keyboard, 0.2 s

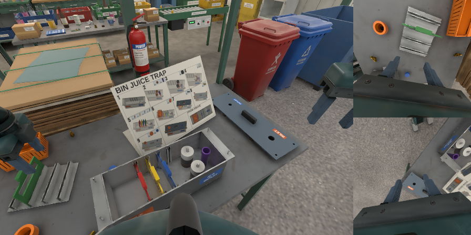R 340 255 258, 0 100 0, -98 0 20, 56. L -396 397 249, 0 100 0, -25 0 97, 64. Base. Camera 572, 0 69 72, 100 0 0

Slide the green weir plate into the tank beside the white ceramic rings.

L> a46 f4 s2 e1
